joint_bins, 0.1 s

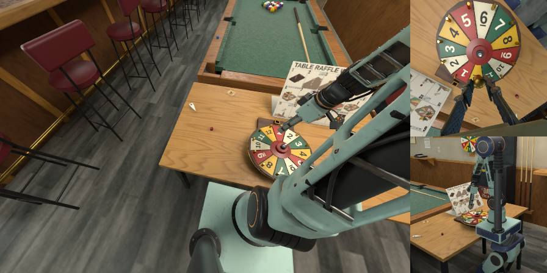R joints 0 9 -26 125 21 46 -93, 401 -105 175, 13 15 -98, -79 61 -1, 31. Torso joints 339. Base. Camera -14 151 660, 50 12 -86, 24 -97 0

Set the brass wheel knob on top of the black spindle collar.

133 127 127 132 127 129 112 33 128 128 128 128
